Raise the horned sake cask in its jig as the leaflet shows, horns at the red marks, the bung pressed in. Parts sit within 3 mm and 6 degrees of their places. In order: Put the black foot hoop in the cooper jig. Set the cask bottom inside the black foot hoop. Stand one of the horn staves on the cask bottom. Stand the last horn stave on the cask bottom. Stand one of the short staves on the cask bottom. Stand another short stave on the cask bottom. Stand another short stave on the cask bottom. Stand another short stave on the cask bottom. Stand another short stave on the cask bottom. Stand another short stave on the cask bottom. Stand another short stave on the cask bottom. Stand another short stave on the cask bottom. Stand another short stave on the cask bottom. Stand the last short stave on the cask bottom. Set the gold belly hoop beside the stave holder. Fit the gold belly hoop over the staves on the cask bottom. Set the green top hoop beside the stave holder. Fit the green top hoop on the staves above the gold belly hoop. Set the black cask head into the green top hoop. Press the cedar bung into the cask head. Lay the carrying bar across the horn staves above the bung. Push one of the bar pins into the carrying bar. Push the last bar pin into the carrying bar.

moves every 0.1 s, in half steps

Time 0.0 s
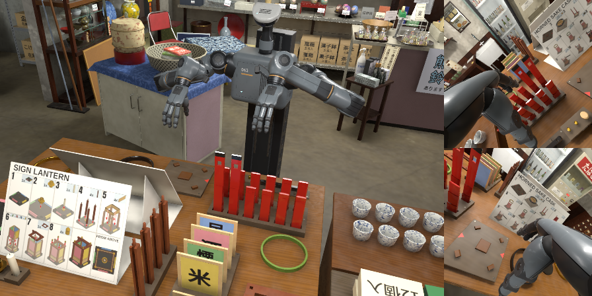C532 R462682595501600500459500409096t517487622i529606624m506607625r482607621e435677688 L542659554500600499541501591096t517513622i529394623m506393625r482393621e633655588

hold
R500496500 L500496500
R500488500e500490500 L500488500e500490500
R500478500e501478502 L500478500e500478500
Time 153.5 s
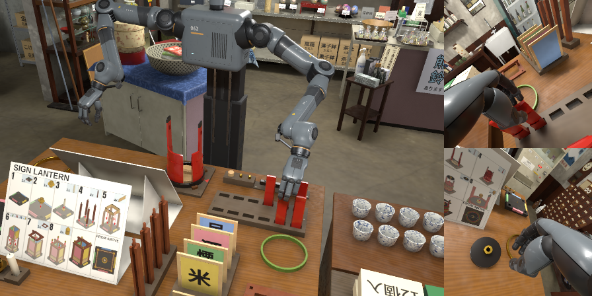C532 R370689598500600500435500424016t517530623i525564625m506563625r487540567e371596695 L559701500489599495528507596022t517472624i525434625m506434624r487460567e603632606

hold
hold
Lt500495500i500504500m500503500
Lt500493500i499507500m500505500
hold
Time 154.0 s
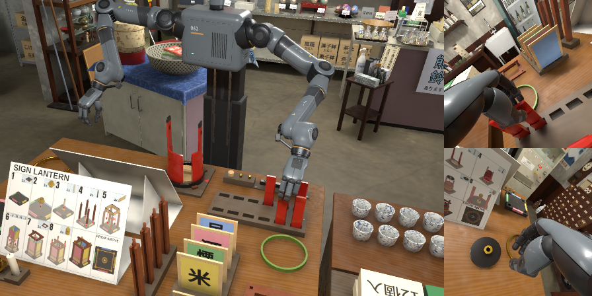C532 R370689598500600500435500424016t517530623i525564625m506563625r487540567e371596695 L559701500489599495528507596015t517469624i525437625m506436625r487460567e603632606

Lt500494499i499507499m500505500
Lt500494499i499507499m500505500
Lt500495500i499506500m500505500
Lt500501500i500500499m500505500
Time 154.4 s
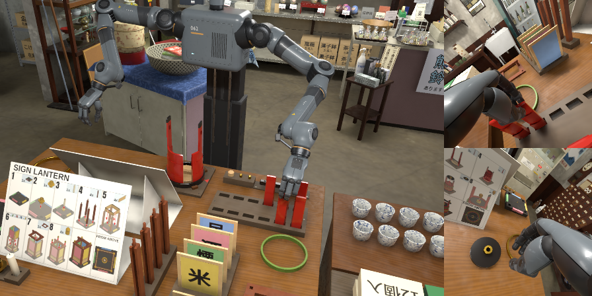C532 R370689598500600500435500424016t517530623i525564625m506563625r487540567e371596695 L559701500489599495528508596005t516464624i524444625m506441625r487460567e603632606

Lt501490497i500505498m500504498r500500499
Lt503478491i499510495m500509495r500500497
Lt504469485i499515494m500512493
Lr500500497
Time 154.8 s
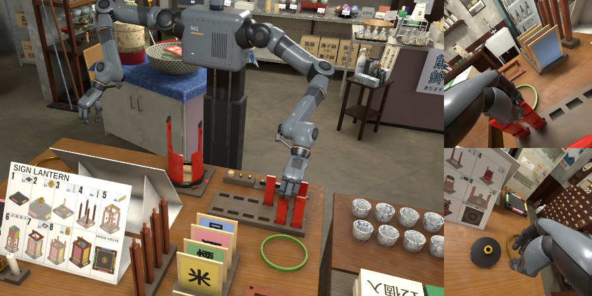C532 R370689598500600500435500424016t517530623i525564625m506563625r487540567e371596695 L559701500489599495528507596002t516462623i524444624m506443624r487460564e603632606

Li499517493m500513493r500500497
Lt504472487r500500497
Lr500500497
hold
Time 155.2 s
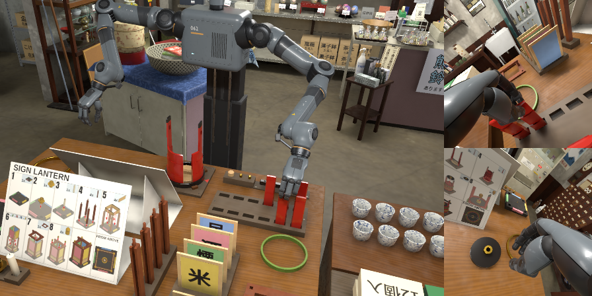C532 R370689598500600500435500424016t517530623i525564625m506563625r487540567e371596695 L559701500489599495528508596002t516462623i524444625m506443624r487460561e603632606

Lr500500497
hold
L500498500
L500492500r500499498
L500484500
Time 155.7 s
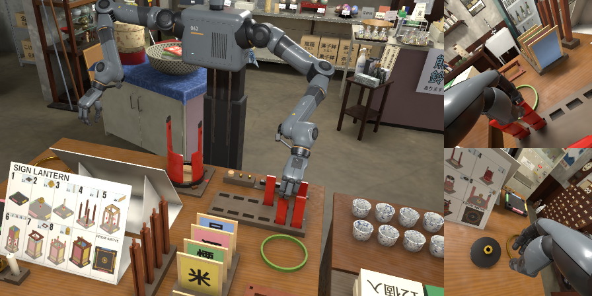C532 R370689598500600500435500424016t517530623i525564625m506563625r487540567e371596695 L559701500489599495528508596002t516462623i524444625m506443624r487459558e604631606

L499472502
L495462504499502498500r500498499
L480454512499516498500
L460450520496534499500
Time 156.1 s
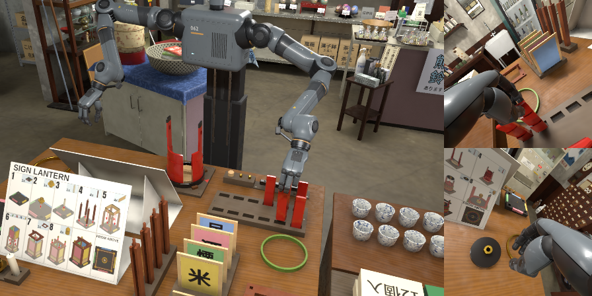C532 R370689598500600500435500424016t517530623i525564625m506563625r487540567e371596695 L558693501490599495533508594002t516462623i524444625m506443624r486457556e606627607

L434454531491550496500
L414462543490560493500
L402470550489566489500
L398476551490568488500
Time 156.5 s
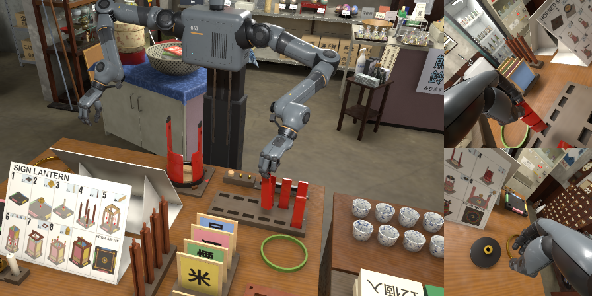C532 R370689598500600500435500424016t517530623i525564625m506563625r487540567e371596695 L541685509493599491569511572002t516462623i524444625m506443624r486457556e607620605

L398482551495568489500
L402486550499568490500
L405492547504568491500
L412494543506568492500
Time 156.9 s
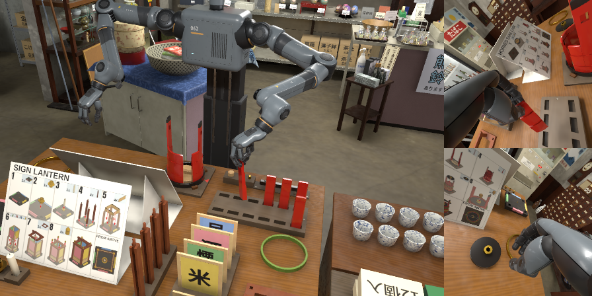C532 R370689598500600500435500424016t517530623i525564625m506563625r487540567e371596695 L520682520497600491595505529002t516462623i524444625m506443624r486457556e601623598

L416496542509568493500
L420496541509568493500
L424498540509568495500
L430500538509566495500
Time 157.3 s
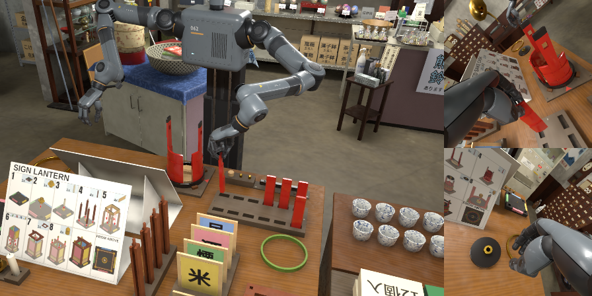C532 R370689598500600500435500424016t517530623i525564625m506563625r487540567e371596695 L503681529499600498598500479002t516462623i524444625m506443624r486457556e587629586

L432502538510566497500
L435504535510566497500
L437506536510568499500
L440508538510568499500e401498465
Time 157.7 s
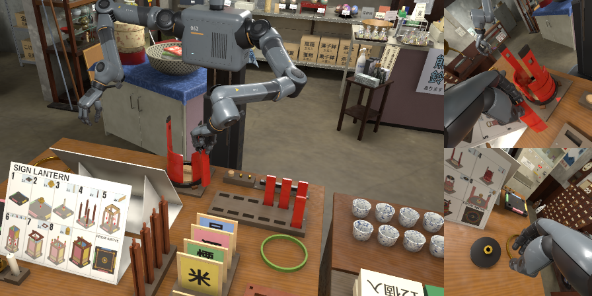C532 R370689598500600500435500424016t517530623i525564625m506563625r487540567e371596695 L489682537502600505575502434002t516462623i524444625m506443624r486457556e567631577

L440512539510566499500e399494474
L444516538508564500500
L452522536506558500500
L464528533504548501500
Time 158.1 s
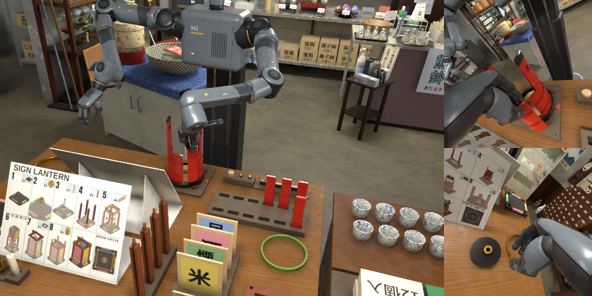C532 R370689598500600500435500424016t517530623i525564625m506563625r487540567e371596695 L477686546506599510536507407002t516462623i524444625m506443624r486457556e546631573

L479528520502528501500
L494522508
hold
L502504499
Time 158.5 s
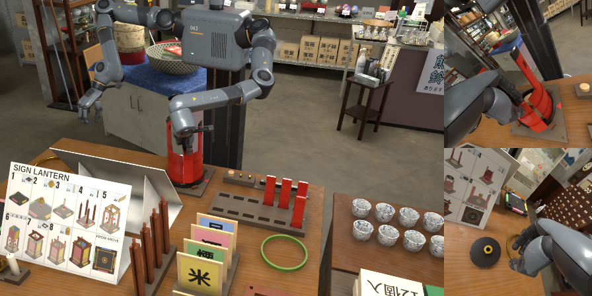C532 R370689598500600500435500424016t517530623i525564625m506563625r487540567e371596695 L474691549507599510524508403002t516462623i524444625m506443624r486457556e540632574

hold
hold
hold
L501500502
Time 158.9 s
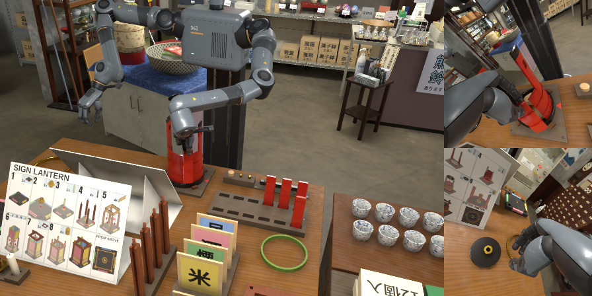C532 R370689598500600500435500424016t517530623i525564625m506563625r487540567e371596695 L474691548507599510524508403002t516462623i524444625m506443624r486457556e540632574

hold
L499502504499498498500
L498504507t506472487
L496506509502498499500
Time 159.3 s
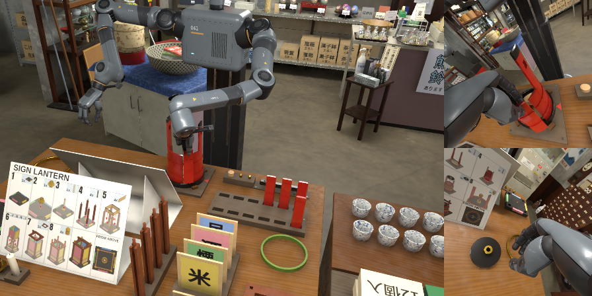C532 R370689598500600500435500424016t517530623i525564625m506563625r487540567e371596695 L474691549508599510525507403002t516462623i524444625m506443624r486457556e540633574

L496506509502498499500
L496504509501498498500
L499504511
L499504511502498499500
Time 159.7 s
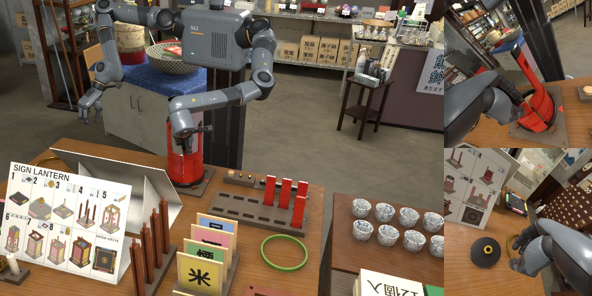C532 R370689598500600500435500424016t517530623i525564625m506563625r487540567e371596695 L473693551509599511526508404002t517462623i524444625m506443624r486457556e540634575

L498504509
L496502509
L497502511
L498504509
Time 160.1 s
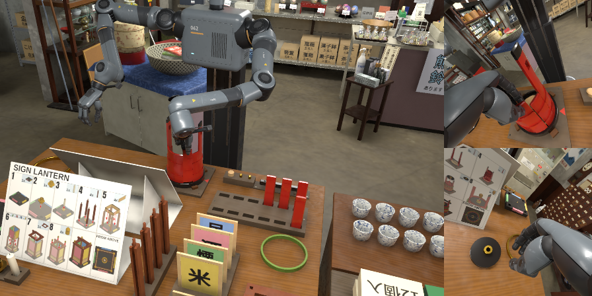C532 R370689598500600500435500424016t517530623i525564625m506563625r487540567e371596695 L473693554508599512527509404002t517462623i524444625m506443624r486457556e541635575

L500506506
L499506504
L499508504
L501510502
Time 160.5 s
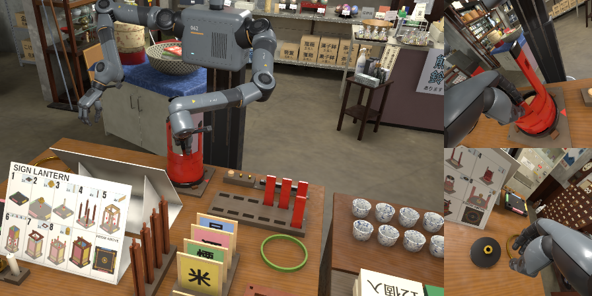C532 R370689598500600500435500424016t517530623i525564625m506563625r487540567e371596695 L473695555509599512527509404002t517462623i524444625m506443624r486457556e541635576

L500510500
L500510500
L500510500
L500510500
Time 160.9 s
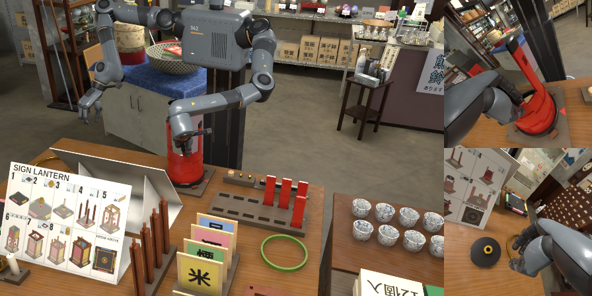C532 R370689598500600500435500424016t517530623i525564625m506563625r487540567e371596695 L473697555509599512527509404002t517462623i524444625m506443624r486457556e540636576

L500510500
L500510500
L501510502
L501510502
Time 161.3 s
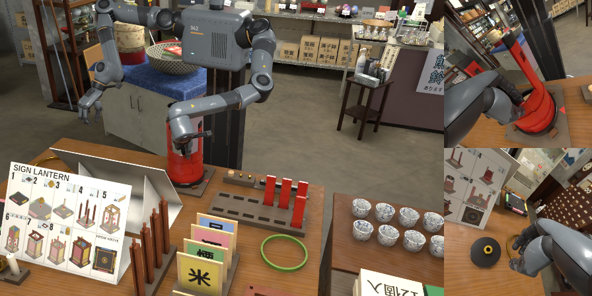C532 R370689598500600500435500424016t517530623i525564625m506563625r487540567e371596695 L473699555509599512527509404002t517462623i524444625m506443624r486457556e540637576

L500510500t504472487i499518492
L500508500
L502500499
L502500499
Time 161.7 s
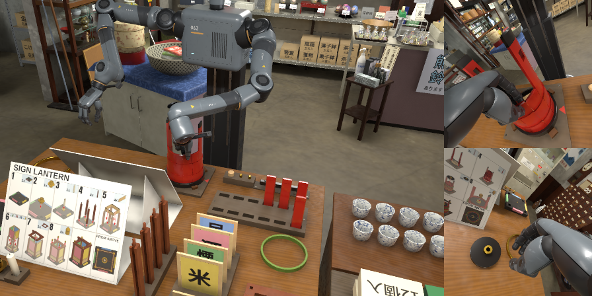C532 R370689599500600500435500424016t517530623i525564625m506563625r487540567e371596695 L473700555508599512527509404002t516462623i524444625m506443624r486457556e539637577

L500500500
hold
hold
hold
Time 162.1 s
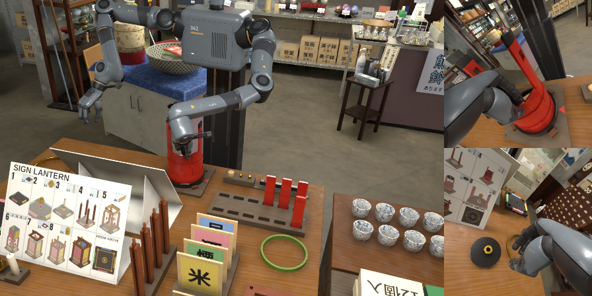C532 R370689598500600500435500424016t517530623i525564625m506563625r487540567e371596695 L473700555509599512527509404002t516462623i524444625m506443624r486457556e540637577

Lt504479491i499514494m500509495
Lt501493498i500505499m500503499
Lt500501500i500499500m500499500
Lt500501500i500499500m500499500
Lt500501500i500498500m500498500
Lt500502500i500498500m500498500
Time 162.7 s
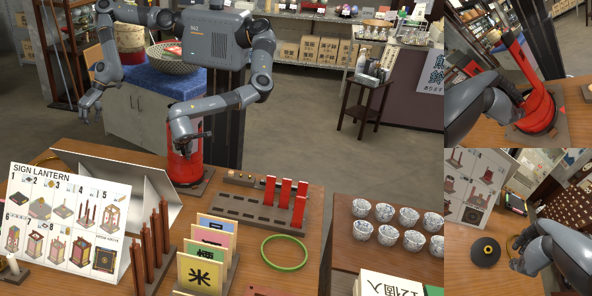C532 R370689598500600500435500424016t517530623i525564625m506563625r487540567e371596695 L473700555509599512527509404006t516464623i524442625m506441624r486457556e540637577

Lt500505500i501494500m500495500r500501502
Lt500505500r500501505
Li500497500m500497500r500501505
Lr500501505
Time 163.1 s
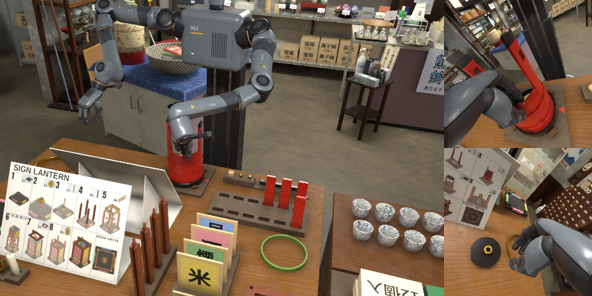C532 R370689598500600500435500424016t517530623i525564625m506563625r487540567e371596695 L473700555509599512527509404016t516469623i525437625m506437624r487458560e540637577

Lr500501505
Lr500501505
hold
hold
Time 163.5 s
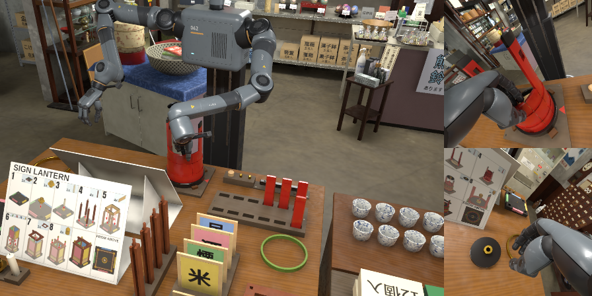C532 R370689598500600500435500424016t517530623i525564625m506563625r487540567e371596695 L473700555509599512527509404016t516469623i525437625m506437624r487459566e540637577

L499490498
L499478496
L498458494
L501442489500496500500t501503500i500497499m500497500
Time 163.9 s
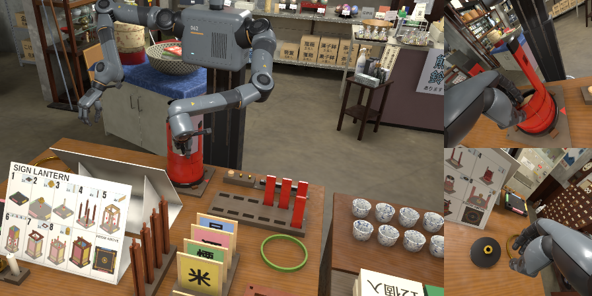C532 R370689598500600500435500424016t517530623i525564625m506563625r487540567e371596695 L472695554508599512527509404016t516469623i525437625m506437624r487459566e540636576

L516438477498476501500
L535442468497456503500i500497500
L557454459494442502500t500501500
L574464452494434500500
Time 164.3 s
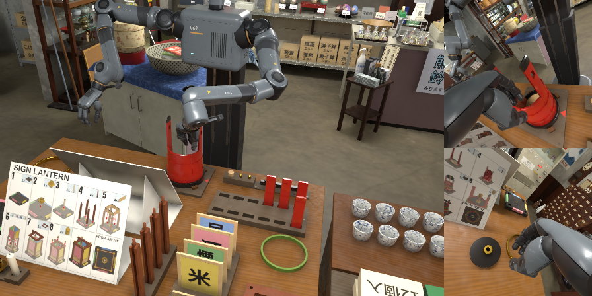C532 R370689598500600500435500424016t517530623i525564625m506563625r487540567e371596695 L479683548504599510553506415022t517472623i525434625m506434625r487459566e555633575

L585474449491432498500e617484524
L589480448487434499500
L592486450485434498500
L594490449484434496500
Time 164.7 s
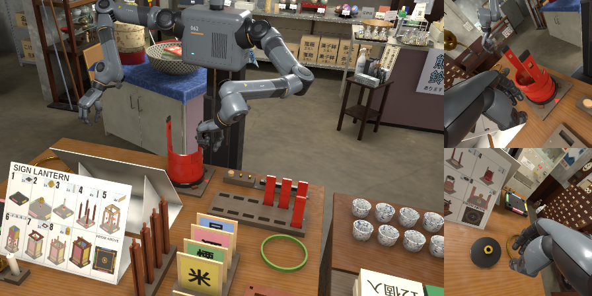C532 R370689598500600500435500424016t517530623i525564625m506563625r487540567e371596695 L498678536502600502588500452022t517472623i525434625m506434625r487459566e580629582

L596494448482436497500
L600496447481436497500
L601498447481436497500
L601502447481436497500e562456551
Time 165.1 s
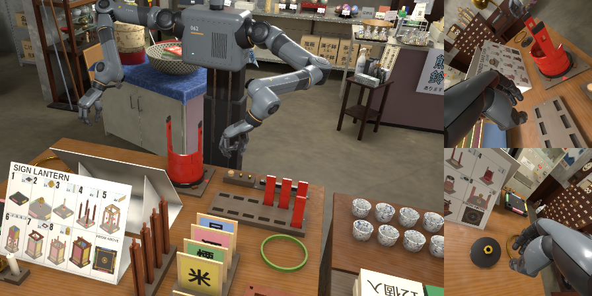C532 R370689598500600500435500424016t517530623i525564625m506563625r487540567e371596695 L520677524505599490600495500022t517472623i525434625m506434625r487459566e597623594

L600504447479436500500
L600508447479436500500
L600512447481436499500
L601514447481434499500
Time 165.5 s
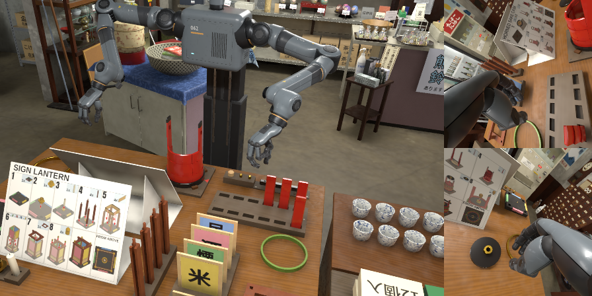C532 R370689598500600500435500424016t517530623i525564625m506563625r487540567e371596695 L541678512513597481588498547022t517472623i525434625m506434625r487459566e607615603

L600520449483434499500
L596524450485434498500
L592532451487432497500
L585540454489434497500
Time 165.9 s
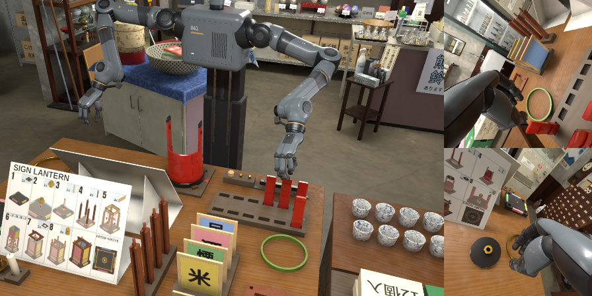C532 R370689598500600500435500424016t517530623i525564625m506563625r487540567e371596695 L563683501523595479555505583022t517472623i525434625m506434625r487459566e608621608

L565550465493446496500
L545554477496460495500
L524546489498478494500
L505532496499492496500
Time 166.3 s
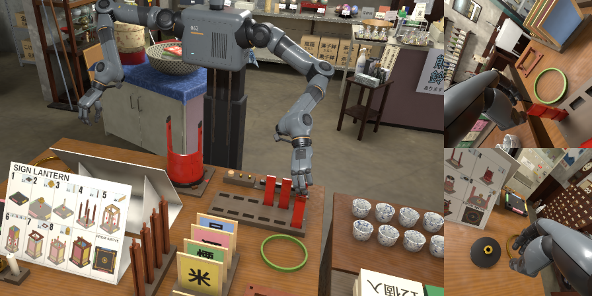C532 R370689598500600500435500424016t517530623i525564625m506563625r487540567e371596695 L573692495531594484528507596022t517472623i525434625m506434625r487459566e603633607

L498518501
hold
hold
hold
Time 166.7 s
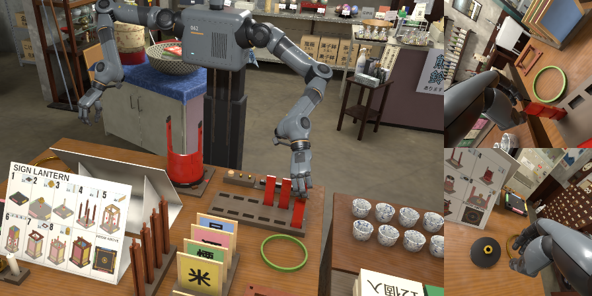C532 R370689598500600500435500424016t517530623i525564625m506563625r487540567e371596695 L573695495531594484527507596022t517472623i525434625m506434625r487459566e602635607

L500506500
L500512500
L501520502
L499526502
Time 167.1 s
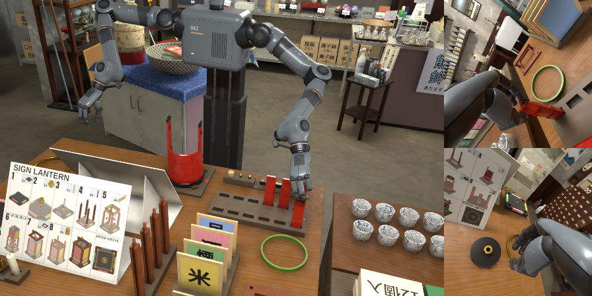C532 R370689598500600500435500424016t517530623i525564625m506563625r487540567e371596695 L573698496532594484527507596022t517472623i525434625m506434625r487459566e601636607

L501524502
L500516500
L500508500
hold
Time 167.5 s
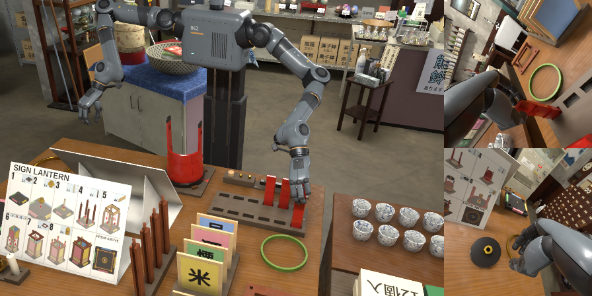C532 R370689598500600500435500424016t517530623i525564625m506563625r487540567e371596695 L573701496531594484527507596022t517472623i525434625m506434625r487459566e600638607

hold
Lt500498500i500503500m500503500
Lt500496500i499506500m500505500
Lt500496500m500505500
Lt500496500i499506500m500505500
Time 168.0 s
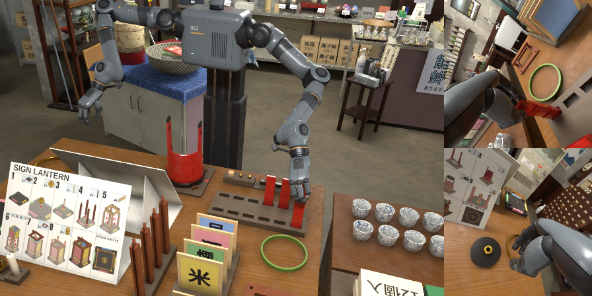C532 R370689598500600500435500424016t517530623i525564625m506563625r487540567e371596695 L573701496531594484527507596013t517469623i525439625m506439625r487459566e600638607

Lt500497500i499506500m500505500
Lt500497500i499506500m500505500
Lt500496500i499507499m500505500
Li500504499m500505500
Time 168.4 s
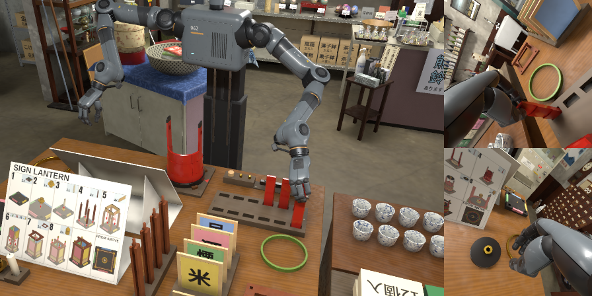C532 R370689598500600500435500424016t517530623i525564625m506563625r487540567e371596695 L573701496531594484527507596005t517467624i524445625m506444625r487459566e600638607

Lt500501500i500501499m500505500
L500500500t501489496i499506497m500505497r500500499
Lt503477491i499512495m500509494r500500497
Lt504468486i499516494m500511492
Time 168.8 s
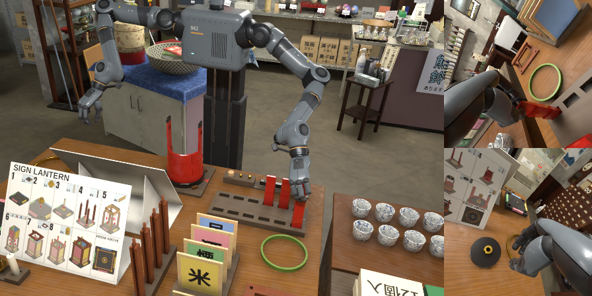C532 R370689598500600500435500424016t517530623i525564625m506563625r487540567e371596695 L573701496532594484527507596002t517465623i524446624m506446624r487459564e600638607

Lt504470487r500500497
Li499516493m500512493r500500497
hold
Lr500500497
hold
